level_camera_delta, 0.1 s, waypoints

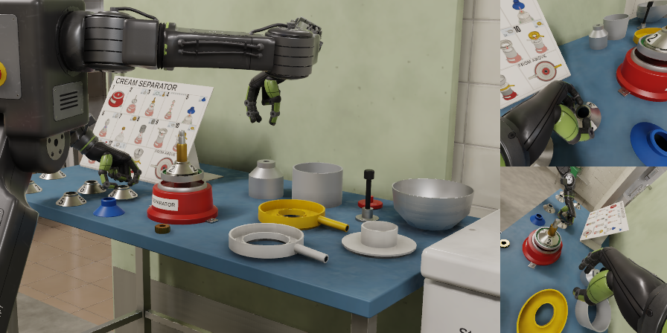R 35 287 1773, 0 100 -1, -69 0 72, 38, tips 15 20 124, 24 74 125, 6 73 125, -10 40 66, -21 39 59. L -321 499 1920, 28 88 -38, -81 0 -59, 18, tips 17 -23 107, 17 -68 108, 6 -45 62, -10 -43 56, -22 -42 51. Base. Camera 524, 0 22 98, 100 -1 0

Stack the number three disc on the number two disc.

R500500499500500500501t500500500i500500500m500500500r500500500l500500500 L500463501500500499485t500492497i501510496m500500500r500499500l501501500 B500500500
